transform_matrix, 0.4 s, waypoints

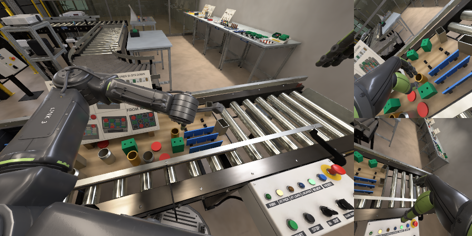R 404 -294 436, 0 0 -100, 100 0 0, 96, tips 15 -12 123, 21 106 124, 4 106 125, -13 107 122, -28 104 102. L 426 49 164, 3 0 -100, -96 -28 -2, 17, tips 15 -31 124, 24 -63 125, 6 -63 125, -10 -40 66, -21 -39 60. Base. Head 10 47. Camera 102 13 555, 67 12 -73, 17 -98 0
right matrix: 0.001 1.000 -0.002 0.404 1.000 -0.001 0.002 -0.294 0.002 -0.002 -1.000 0.436; gripper: 0.096; thumb: 0.015 -0.012 0.123; index: 0.021 0.106 0.124; middle: 0.004 0.106 0.125; ring: -0.013 0.107 0.122; little: -0.028 0.104 0.102
left matrix: 0.282 -0.959 0.025 0.426 -0.959 -0.282 -0.004 0.049 0.011 -0.023 -1.000 0.164; gripper: 0.017; thumb: 0.015 -0.031 0.124; index: 0.024 -0.063 0.125; middle: 0.006 -0.063 0.125; ring: -0.010 -0.040 0.066; little: -0.021 -0.039 0.060
base: 0.000 0.000 0.000
head: 0.175 0.819

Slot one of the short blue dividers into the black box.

right matrix: 0.001 1.000 -0.001 0.404 1.000 -0.001 0.002 -0.295 0.002 -0.001 -1.000 0.435
left matrix: 0.404 -0.915 0.021 0.510 -0.915 -0.404 0.004 -0.040 0.005 -0.021 -1.000 0.079; gripper: 0.018
